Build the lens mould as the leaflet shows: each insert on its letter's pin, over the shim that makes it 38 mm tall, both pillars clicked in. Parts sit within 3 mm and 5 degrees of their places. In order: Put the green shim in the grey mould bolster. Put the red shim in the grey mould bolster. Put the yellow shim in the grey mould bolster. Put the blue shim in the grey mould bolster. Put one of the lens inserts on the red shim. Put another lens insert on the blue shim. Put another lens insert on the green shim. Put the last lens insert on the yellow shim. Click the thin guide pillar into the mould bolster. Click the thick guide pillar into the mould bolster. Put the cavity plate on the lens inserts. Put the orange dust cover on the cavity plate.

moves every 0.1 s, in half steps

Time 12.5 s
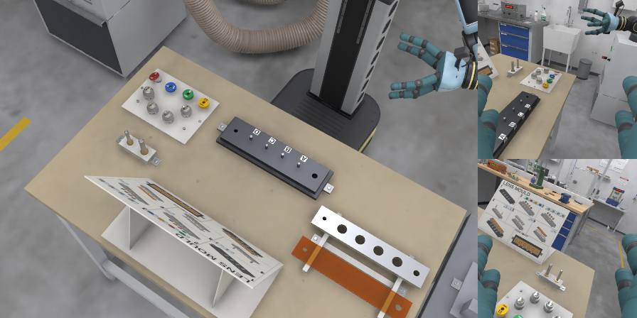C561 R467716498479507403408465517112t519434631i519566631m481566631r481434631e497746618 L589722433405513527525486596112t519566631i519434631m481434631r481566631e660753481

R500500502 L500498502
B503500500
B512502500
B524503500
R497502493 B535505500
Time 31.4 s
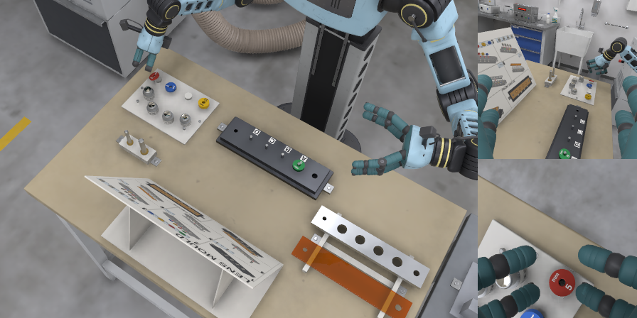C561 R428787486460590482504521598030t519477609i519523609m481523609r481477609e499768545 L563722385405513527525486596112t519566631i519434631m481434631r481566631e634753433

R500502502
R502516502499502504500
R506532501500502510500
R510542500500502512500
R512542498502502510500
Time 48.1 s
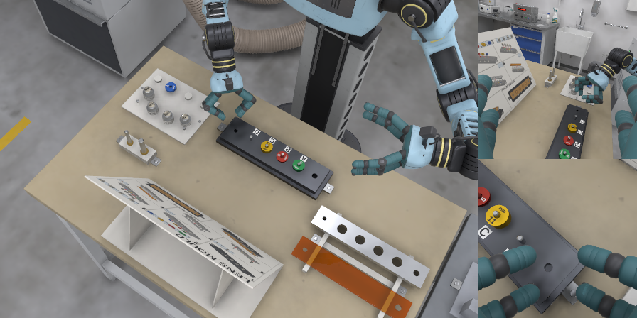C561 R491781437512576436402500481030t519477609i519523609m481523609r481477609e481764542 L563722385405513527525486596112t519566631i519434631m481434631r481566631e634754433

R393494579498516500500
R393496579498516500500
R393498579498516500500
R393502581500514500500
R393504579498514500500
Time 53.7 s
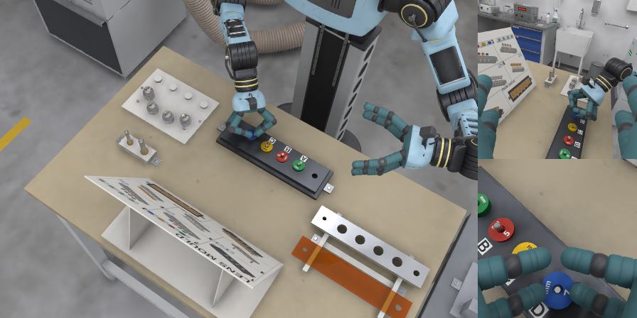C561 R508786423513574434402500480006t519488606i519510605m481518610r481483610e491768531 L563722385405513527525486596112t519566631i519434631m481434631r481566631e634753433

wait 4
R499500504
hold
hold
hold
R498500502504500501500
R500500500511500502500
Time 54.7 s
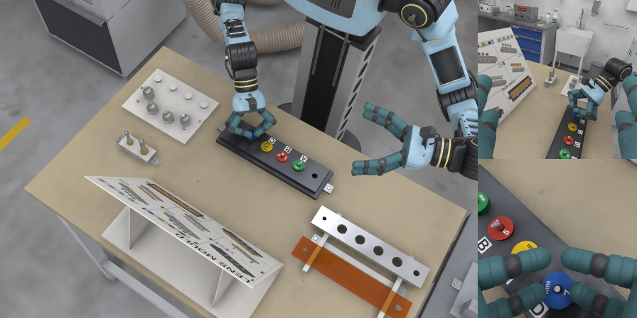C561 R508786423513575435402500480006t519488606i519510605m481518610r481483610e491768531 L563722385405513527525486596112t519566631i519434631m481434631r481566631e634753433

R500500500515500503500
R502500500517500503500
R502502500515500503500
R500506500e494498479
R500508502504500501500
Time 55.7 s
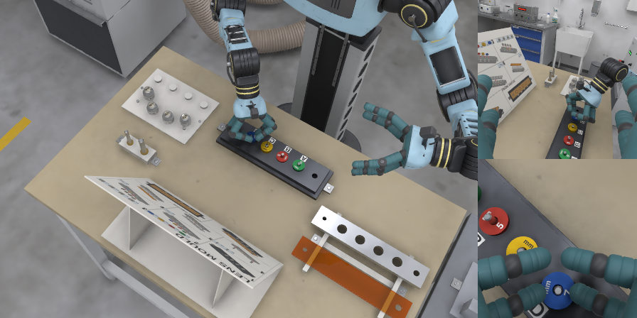C561 R509790422512582444402500480006t519488606i519510605m481518610r481483610e491768525 L563722385405513527525486596112t519566631i519434631m481434631r481566631e634754433

R498512502
R498512502
R500510502t500499500i500501500m500493495r500507495
Rt500495502i500505502m500497497r500503497
Rt500492503i500509503m500502499r500498499
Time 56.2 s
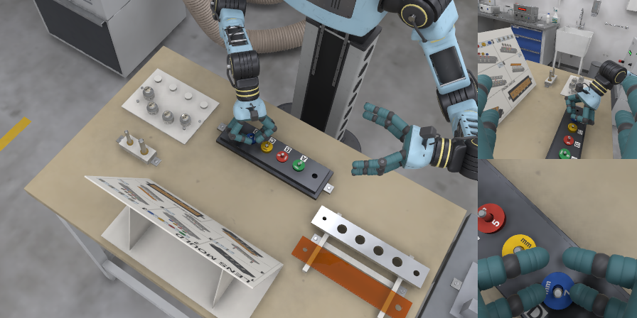C561 R509792422512582444402500480011t519485607i519513606m481518609r481483609e491768526 L563722385405513527525486596112t519566631i519434631m481434631r481566631e634754433

Rt500492503i500510503m500504500r500496500
Rr500495500
Rr500497500
hold
hold
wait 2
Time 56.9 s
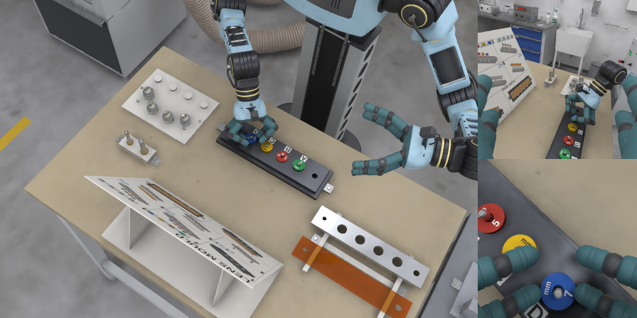C561 R509792422512582444402500480026t519479609i519521609m481522609r481478609e491768526 L563722385405513527525486596112t519566631i519434631m481434631r481566631e634754433

R493482505t500495502i500505502m500505502r500495502
R482466512
R452460527498504500500t500496501
R422464541496510499500
R400472553494512499500
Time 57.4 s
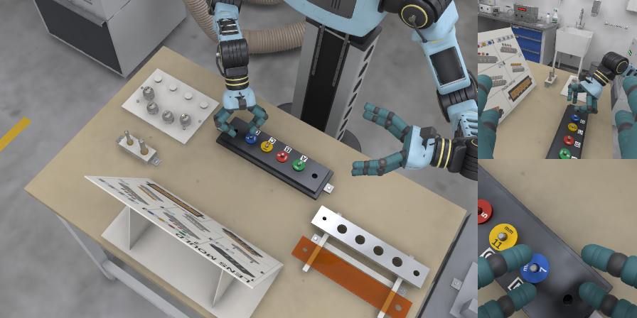C561 R499785427510581442401500483036t519474611i519526611m481526611r481474611e488767530 L564722384405513527525486596112t519566631i519434631m481434631r481566631e634754433

R391476557492514499500
R387482560492514499500e457478577
R385486560492516501500e459472577
R385490560492516501500
R385492560492514501500
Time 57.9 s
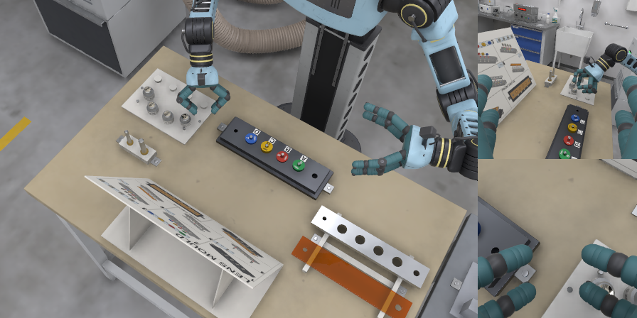C561 R473782441503577436400500495036t519474611i519526611m481526611r481474611e479762547 L563722385405513527525486596112t519566631i519434631m481434631r481566631e634753433

R385494560492514499500
R385496560492514499500
R385498558492516501500
R385502558492516501500
R389506557492514501500
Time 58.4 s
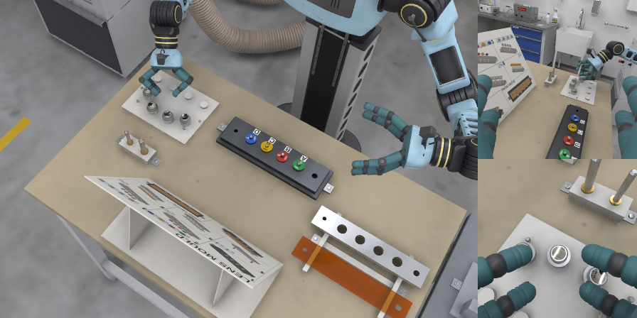C561 R450781453497573432400500504036t519474611i519526611m481526611r481474611e476755561 L563722385405513527525486596112t519566631i519434631m481434631r481566631e634753433

R398510554494514501500
R421516543496510501500
R445520531
R471516518
hold
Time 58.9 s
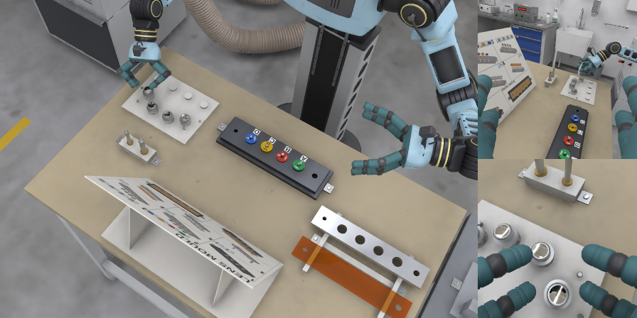C561 R432785461493571430401500510036t519474611i519526611m481526611r481474611e475752566 L563722385405513527525486596112t519566631i519434631m481434631r481566631e634753433

hold
hold
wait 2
R502498500
hold
hold
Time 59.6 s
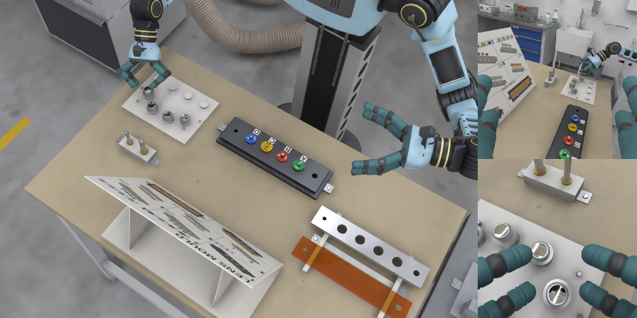C561 R433785461493571430401500511036t519474611i519526611m481526611r481474611e475752566 L563722385405513527525486596112t519566631i519434631m481434631r481566631e634753433

R502500502
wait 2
R500518502
R501536504
R501548504
R503550504
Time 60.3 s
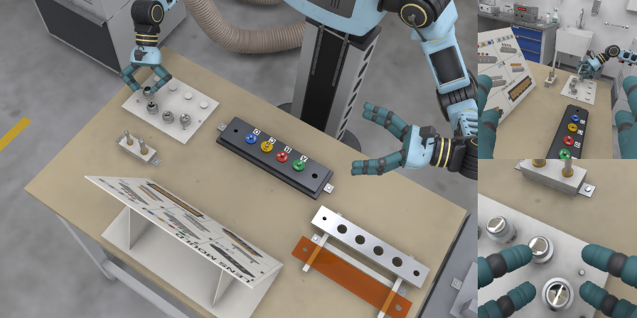C561 R433789461493571430401500511036t519474611i519526611m481526611r481474611e477753565 L563722385405513527525486596112t519566631i519434631m481434631r481566631e634753433

R500540502
R502528502t500504498i500496498m500496498r500504498
R500516502t500510498i500490498m500490498r500510498
R500508502t500510499i500490499r500510499
Rt500505499i500495499m500499499r500505499
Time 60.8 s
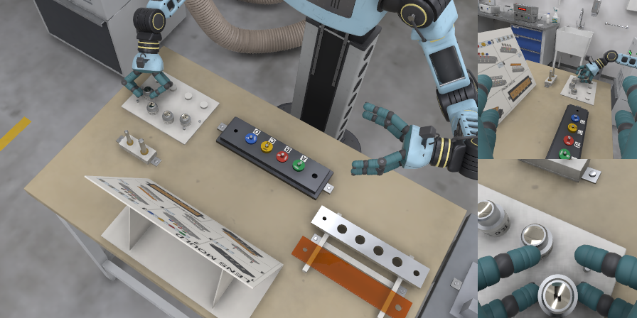C561 R433796462493571430401500511021t519482609i519519609m481522610r481478610e478754565 L563722385405513527525486596112t519566631i519434631m481434631r481566631e634753433

Rt500504500i500495500r500500499
Rt500501499i500498499m500495497r500504497
Rt500503498i500495497m500490496r500508496
Rt500504496i500493494m500487493r500512493
Rr500512493
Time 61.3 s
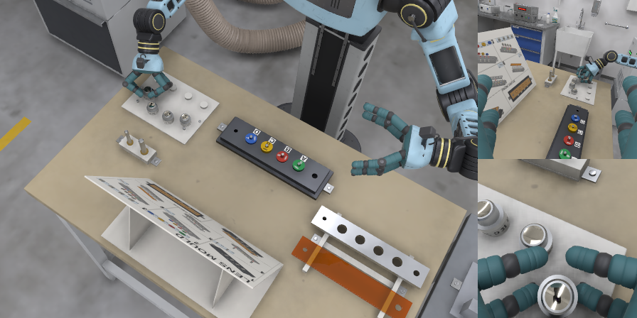C561 R433797461493571430401500511010t519486607i519513606m481521609r481479610e478754564 L563722385405513527525486596112t519566631i519434631m481434631r481566631e634753433

Ri500496497
hold
R500498502i500500501
R500490502
R502478502
R515464493
